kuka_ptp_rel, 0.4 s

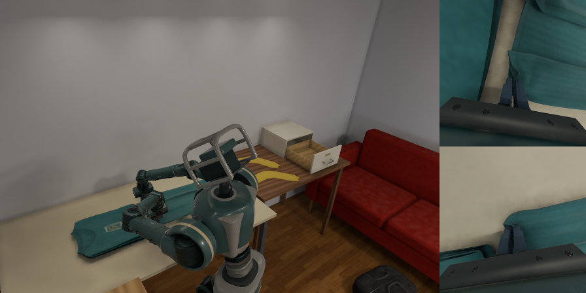R joints 79 16 -103 37 -96 67 56, 655 -245 798, 16 -16 -97, -51 -86 6, 6. L joints 81 -8 -108 65 -99 59 49, 477 -138 797, 17 -17 -97, -49 -87 7, 6. Torso joints 374. Base. Camera -357 874 1944, 38 -80 -46, -89 -45 5

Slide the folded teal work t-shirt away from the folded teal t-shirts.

R: PTP_REL {A1 0.25, A2 0.16, A3 0.03, A4 0.24, A5 0.01, A6 0.20, A7 0.01}
R: GRIP(7.2)
L: PTP_REL {A1 0.27, A2 0.18, A3 0.10, A4 0.46, A5 0.02, A6 0.16, A7 0.22}
L: GRIP(6.8)
